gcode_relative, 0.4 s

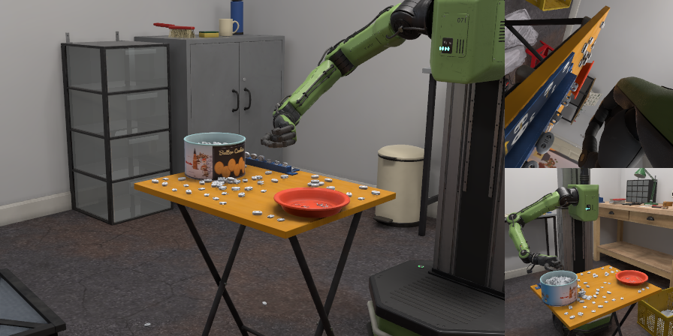R 433 -373 70, 98 4 -17, -4 100 1, 0, tips 17 39 106, 19 51 108, 6 44 68, -10 41 60. Base. Camera 1630 945 444, -64 -73 -24, -76 66 1

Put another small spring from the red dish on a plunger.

G91 G1 X-3.4 Y4.3 Z-3.4 A-0.8 B-3.0 C-0.9 S0.0
